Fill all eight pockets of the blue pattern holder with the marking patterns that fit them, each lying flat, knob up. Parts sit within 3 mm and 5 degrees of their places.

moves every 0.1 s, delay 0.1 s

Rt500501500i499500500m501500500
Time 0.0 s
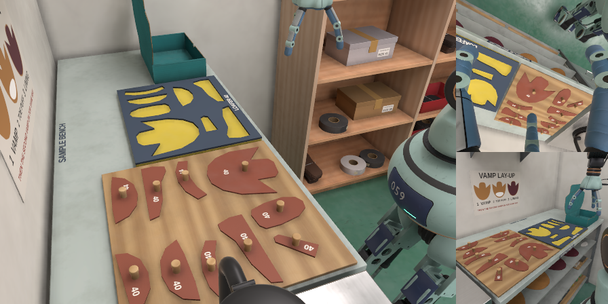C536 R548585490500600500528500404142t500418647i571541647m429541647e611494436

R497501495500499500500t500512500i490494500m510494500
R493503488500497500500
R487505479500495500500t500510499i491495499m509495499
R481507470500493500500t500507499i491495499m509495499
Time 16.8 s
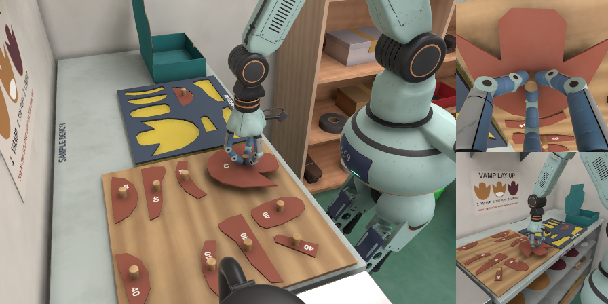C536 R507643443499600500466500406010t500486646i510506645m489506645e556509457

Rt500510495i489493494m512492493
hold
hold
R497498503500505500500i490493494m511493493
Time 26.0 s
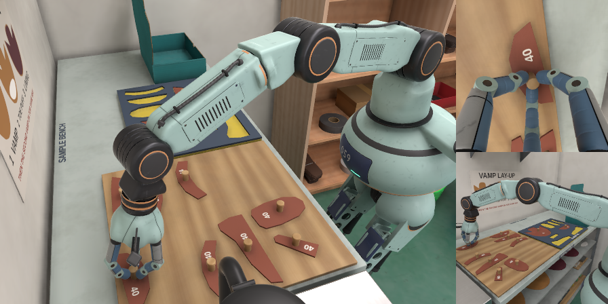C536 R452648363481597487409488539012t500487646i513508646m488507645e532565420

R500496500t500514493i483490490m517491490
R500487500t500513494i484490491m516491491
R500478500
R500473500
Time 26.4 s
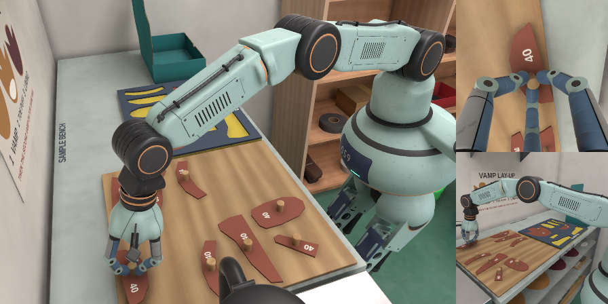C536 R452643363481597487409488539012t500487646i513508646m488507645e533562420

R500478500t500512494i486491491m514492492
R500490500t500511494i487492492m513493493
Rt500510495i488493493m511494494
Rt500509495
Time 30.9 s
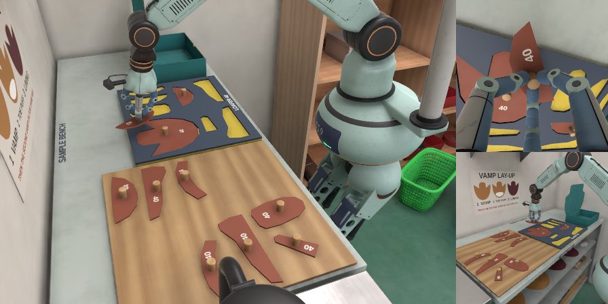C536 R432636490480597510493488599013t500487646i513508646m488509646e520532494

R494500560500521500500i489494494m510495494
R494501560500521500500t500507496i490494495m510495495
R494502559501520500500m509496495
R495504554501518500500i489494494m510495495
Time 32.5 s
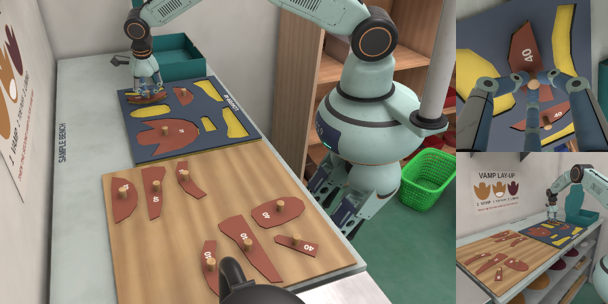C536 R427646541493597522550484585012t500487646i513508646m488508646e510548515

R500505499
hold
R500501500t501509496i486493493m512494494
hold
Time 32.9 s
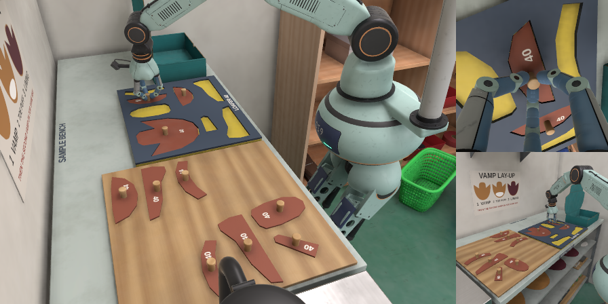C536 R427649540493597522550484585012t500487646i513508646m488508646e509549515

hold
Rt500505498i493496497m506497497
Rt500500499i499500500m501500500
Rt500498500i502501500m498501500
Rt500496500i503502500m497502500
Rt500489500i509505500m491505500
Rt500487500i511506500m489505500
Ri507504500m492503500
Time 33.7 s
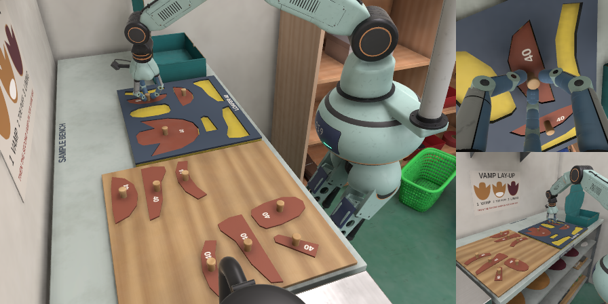C536 R427649540493597522550484585027t500479646i519512646m482512646e509549515

Rt500496500i503501500
hold
hold
R501495499
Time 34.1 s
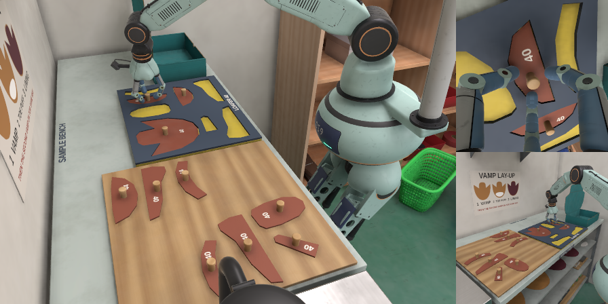C536 R427649540493597522550485585039t500472646i524514646m476514646e509549515

R502487498
R506479492499498500500
R513476483499497499500
R522477471499496499500
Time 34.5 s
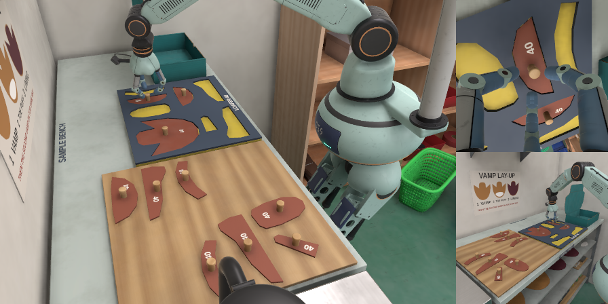C536 R429642538492597521549485586039t500472646i524514646m476514646e511545514

R530484459498494499500
R535491453498493499500
R537497451498493498500
R537499452497493498500
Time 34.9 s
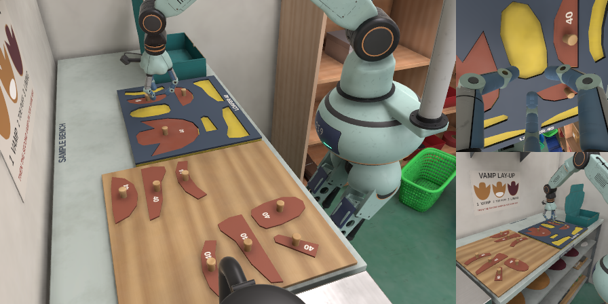C536 R445636517491598518539487591039t500472646i524514646m476514646e523526504

R537500452497493498500
R537500451497493498500
R536500451497493498500
R537500451497493498500
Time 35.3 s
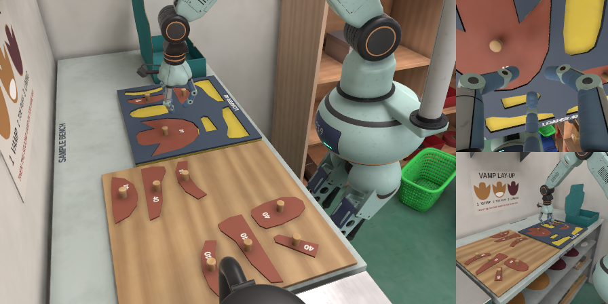C536 R459636498491599514530489595039t500472646i524514646m476514646e530519498

R536500451498493498500
R536500451498492498500
R536501452497492497500
R536501451497493497500
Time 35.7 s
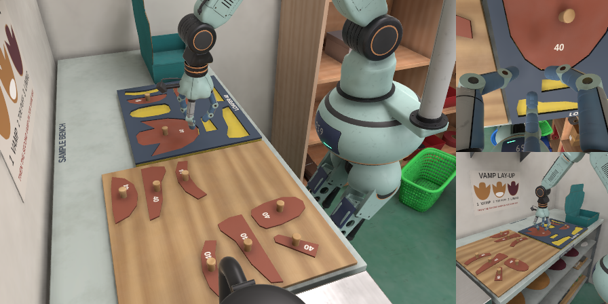C536 R475636476492599510518491598039t500472646i524514646m476514646e538513490

R536500451498493498500
R537500451498493498500
R536500451497493497500
R536500450497493497500
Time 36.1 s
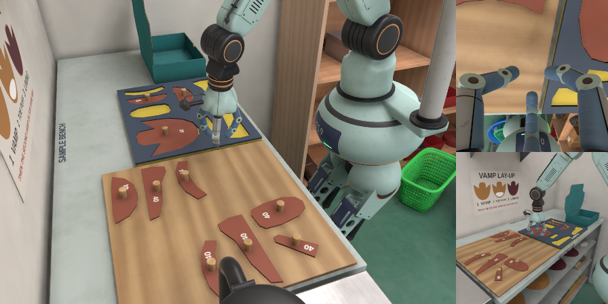C536 R491636454494600507508494600039t500472646i524514646m476514646e546510482

R536500450498493498500
R536500451498493498500
R536501451497492497500
R535501451497493497500
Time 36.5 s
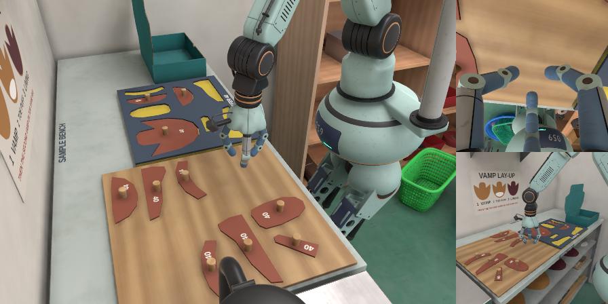C536 R510636430496600503495497600039t500472646i524514646m476514646e553510472

R533502452498493497500
R530504457498494498500
R526506465498495498500
R518508475499496498500
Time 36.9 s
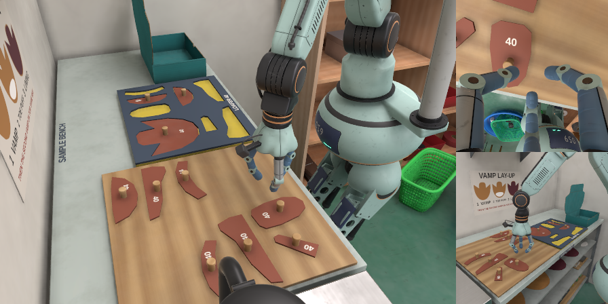C536 R523638411499600501485499599039t500472646i524514646m476514646e556513463

R510509485
R505508493499499499500
hold
hold
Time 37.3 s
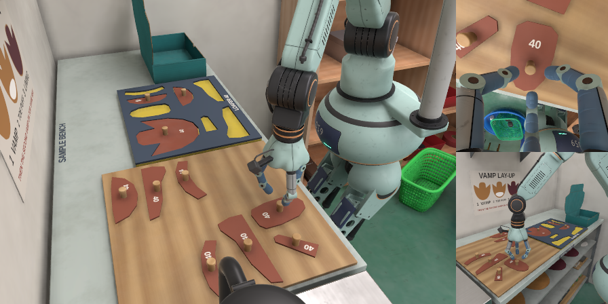C536 R526641407500600500483500599039t500472646i524514646m476514646e556515459

R500500500
hold
R499507499t500511500i490494500m510494500
R499518498
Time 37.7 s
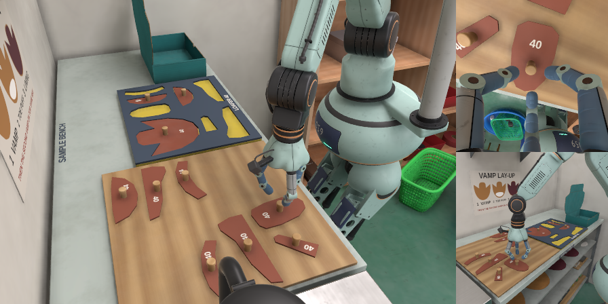C536 R526641407500600500483500599039t500472646i524514646m476514646e556515459

R499522498t500512500i490494500m510494500
R499517498t500506497i491495496m508495496
R500509499t500503500i497498500m503498500
R500503500t500506498i492495496m508495496
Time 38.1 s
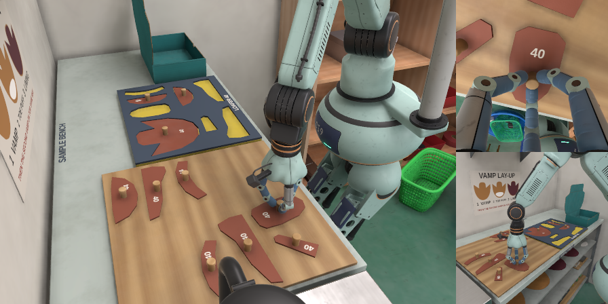C536 R526649406500600500483500599015t500485645i513508646m486508646e553520455

Rt500513494i483490490m518490490
Rt500520488i474485481m526485481
R500500500t500516490i479488485m521489485
Rt500513493i481490488m518490488
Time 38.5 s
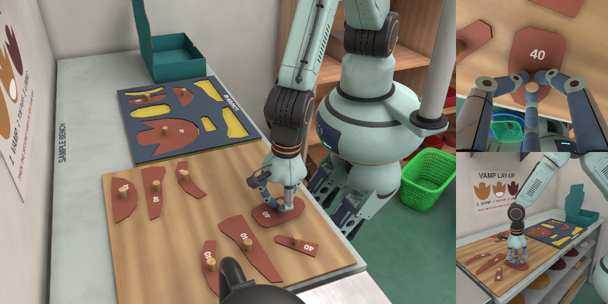C536 R526649406500600500483500599009t500488645i511506645m489506645e553520455

R500495500t500512494i482491489m517491489
R500487500i483491489
R500479500m516491490
R500474500t500512494i484492490m516492490
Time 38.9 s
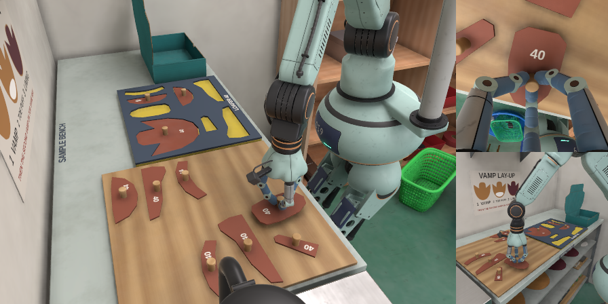C536 R526644406500600500483500599009t500487645i511506645m489506645e555517457

R500479500t500511494m515492491
R500489500
Ri485492491m515493491
hold
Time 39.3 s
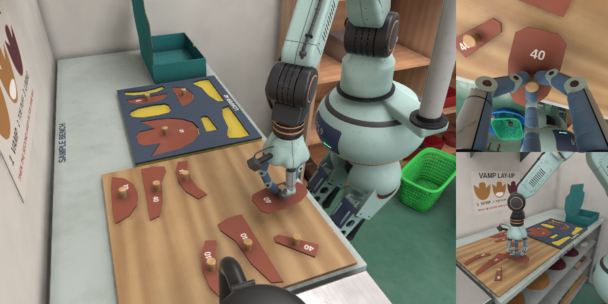C536 R526638406500600500483500599009t500487645i511506645m489506645e557514460

hold
R495498506500495500500
R489497514500490500500
R482497522500484500500
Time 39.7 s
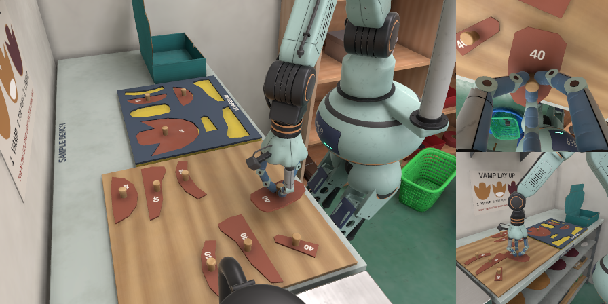C536 R523638409500600500476500597009t500487645i511506645m489506645e556514462

R476498530500478500500
R470499537500472500500
R465499542500468501500
R464500545500467501500
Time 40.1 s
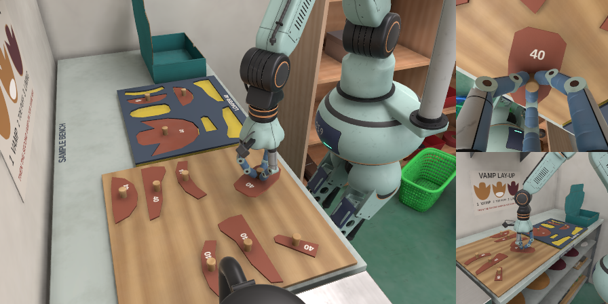C536 R511637425500600500439500579009t500487645i511506645m489506645e552512470

R464500545500466500500
R464500545500466500500
R464500545500466500500
R464500544501466501500t500510495i485493492m514493492
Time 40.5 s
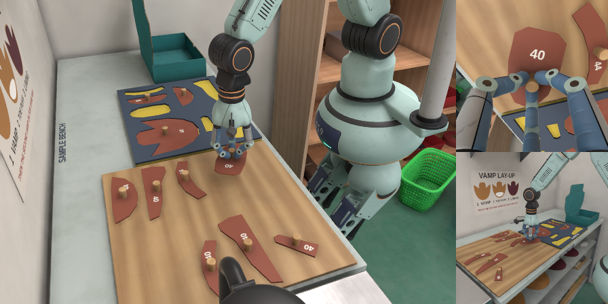C536 R494637445500600499408501539009t500487645i511506645m489506645e545512479

R464500544501466501500
R463500545500466500500
R463500545500466500500
R463500545500465501500i486493492
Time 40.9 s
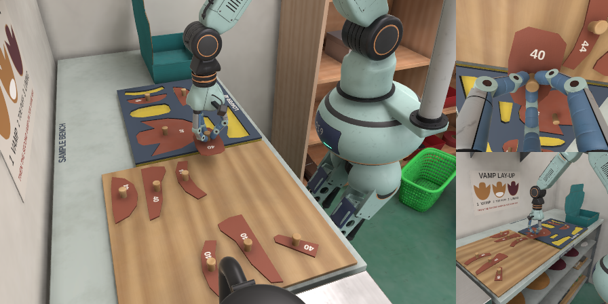C536 R478637465501600499401501489010t500487645i511506645m489506645e538515487

R463500544500466501500t500509495m513493492
R463500545501466500500
R464500544501466500500
R464500544500466501500
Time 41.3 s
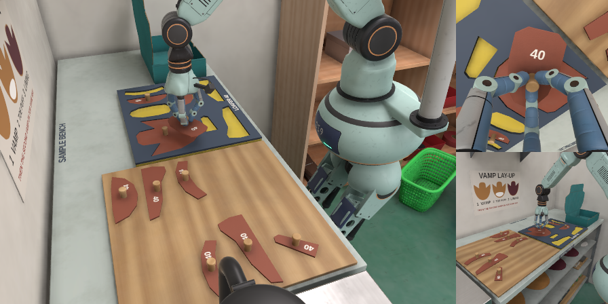C536 R464637482501600499416500446010t500487645i511506645m489506645e531519493

R463500544500466501500
R462500545500465501500t500510495i485493491m515493492
R463501545500466501500
R465503543501468501500
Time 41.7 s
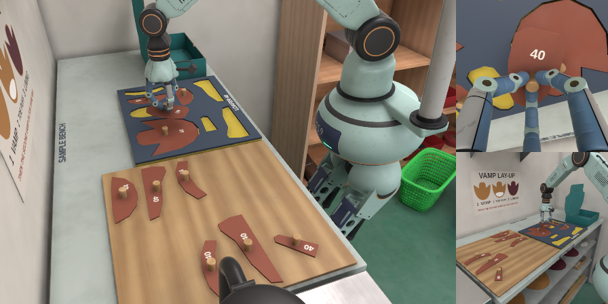C536 R446637505501600499460499409010t500487645i511506645m489506645e520530504

R467505541501469500500
R472508534500474500500
R479512525500481501500
R487514515501488501500
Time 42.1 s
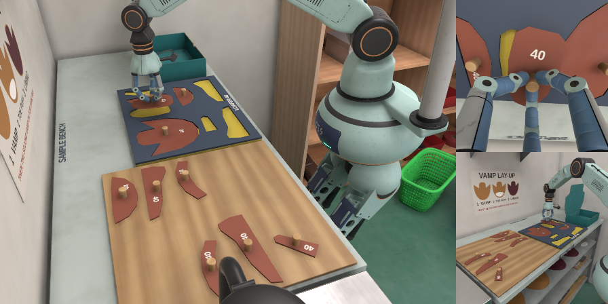C536 R434641520502600499498500400010t500487645i511506645m489506645e512543512

R494512507501494501500
R498507502
hold
hold
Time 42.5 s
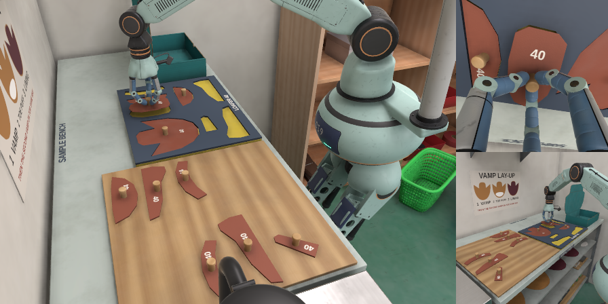C536 R432644522501600500503500400010t500487645i511506645m489506645e510546512

hold
hold
R500506500499500501500
R500511500498499501500
R500511500
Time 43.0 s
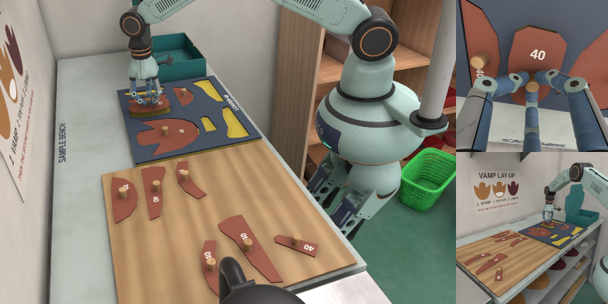C536 R432645522500600500503500400010t500487645i511506645m489506645e510546513

R500508500499500500500
R500507500
R500505500
R500503500
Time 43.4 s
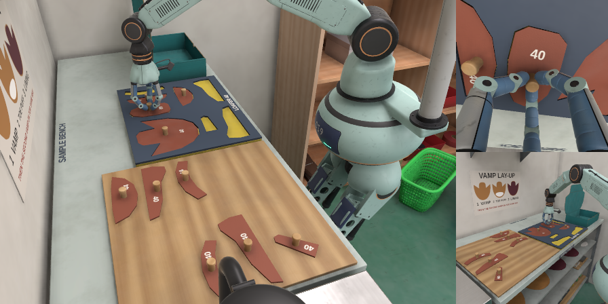C536 R432649522500600498504498400010t500487645i511506645m489506645e509548513

hold
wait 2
Rt500505498i493496496m508496496
Rt500501500i499500500m501500500
Rt500498500i502501500m498501500
